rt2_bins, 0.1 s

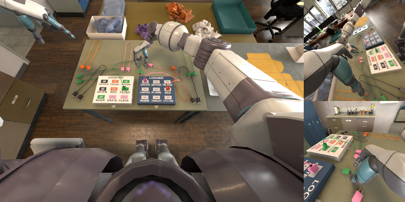R 663 87 47, -53 -2 -85, 1 100 -3, 19, tips 21 31 153, 23 85 155, 8 55 93. L 560 468 348, 0 0 -100, -26 97 0, 85, tips 22 14 152, 22 -129 153, 8 -54 93. Base. Head 0 69. Camera 92 0 697, 36 0 -93, 0 -100 0

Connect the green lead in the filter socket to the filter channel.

0 126 129 127 128 131 128 215 128 128 128 128 128 128 128 128 128 128 128 128 128 128 128 72 128 128 128 128 128 128 128 128 128 128 128 128 128 128
